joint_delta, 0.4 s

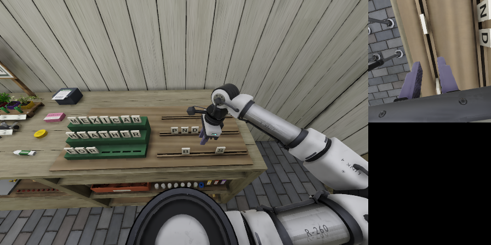R joints 89 95 -78 132 -69 87 -47, 561 -91 146, -1 21 -98, 100 1 -1, 26. Torso joints 625. Base. Camera 249 -3 596, 67 -2 -74, -3 -100 0

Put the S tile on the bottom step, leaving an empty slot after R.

R584459456436449524347500
